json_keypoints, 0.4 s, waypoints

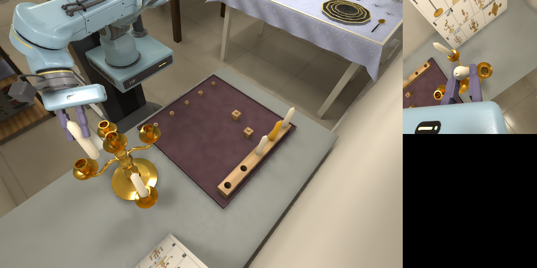R 588 -384 322, 63 -35 -70, -48 -88 0, 17. Camera 941 -390 684, -39 42 -82, 72 70 2
{"arm": {"points": [512.7, -342.4, 405.8, 596.8, -367.6, 321.9, 579.0, -400.1, 322.1]}}

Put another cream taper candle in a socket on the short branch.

{"arm": {"points": [504.4, -360.0, 404.2, 584.5, -392.5, 320.3, 574.7, -410.4, 320.4]}}
